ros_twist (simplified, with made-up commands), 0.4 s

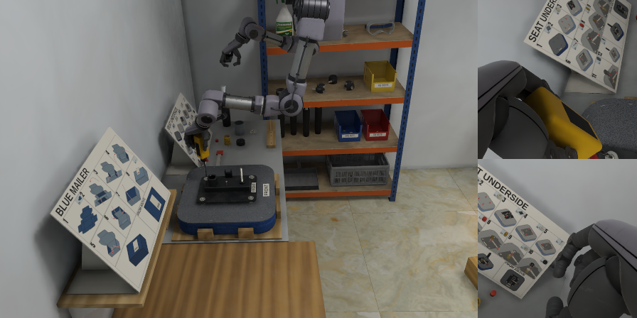R 390 -330 417, 0 0 -100, 100 1 0, 11, tips 15 28 108, 22 64 110, 5 43 74, -11 40 66, -27 38 59. L 495 216 269, 1 0 -100, -67 74 -1, 36, tips 15 -22 124, 23 -73 125, 5 -73 125, -12 -66 122, -32 -67 109. Base. Camera 201 1747 1143, 8 -85 -52, -100 -5 -7

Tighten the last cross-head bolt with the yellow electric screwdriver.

right_twist: {linear: {x: 0.000, y: 0.000, z: 0.000}, angular: {x: 0.00, y: 0.00, z: 0.00}}
right_gripper: {position: 0.011}
right_thumb: {thumb_x: 0.000, thumb_y: 0.000, thumb_z: 0.000}
right_index: {index_x: 0.000, index_y: 0.000, index_z: 0.000}
right_middle: {middle_x: 0.000, middle_y: 0.000, middle_z: 0.000}
right_ring: {ring_x: 0.000, ring_y: 0.000, ring_z: 0.000}
right_little: {little_x: 0.000, little_y: 0.000, little_z: 0.000}
left_twist: {linear: {x: 0.000, y: 0.000, z: -0.003}, angular: {x: 0.00, y: 0.00, z: 0.00}}
left_gripper: {position: 0.020}
left_thumb: {thumb_x: 0.000, thumb_y: 0.000, thumb_z: 0.000}
left_index: {index_x: 0.000, index_y: 0.000, index_z: 0.000}
left_middle: {middle_x: 0.000, middle_y: 0.000, middle_z: 0.000}
left_ring: {ring_x: 0.000, ring_y: 0.000, ring_z: 0.000}
left_little: {little_x: 0.000, little_y: 0.000, little_z: 0.000}
cmd_vel: {linear: {x: 0.000, y: 0.000}, angular: {z: 0.000}}
